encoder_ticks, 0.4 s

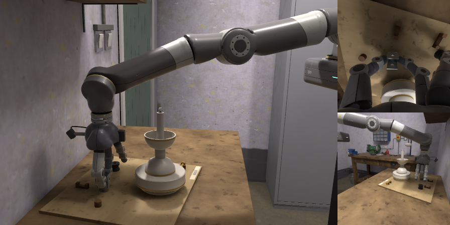R joints 2 93 5 18 -31 82 86, 823 -21 48, -1 -3 -100, -33 -94 3, 23, tips 0 -28 176, 30 123 158, 0 19 178, -30 123 158. Torso joints 924. Camera 856 937 482, -22 -94 -24, -97 23 1
2068,3111,2107,2248,1694,2985,3029,23,0,-28,176,30,123,158,0,19,178,-30,123,158,924

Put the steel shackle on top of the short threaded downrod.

2066,3126,2104,2218,1690,3005,3019,28,0,-29,176,30,125,157,0,24,178,-30,124,157,924
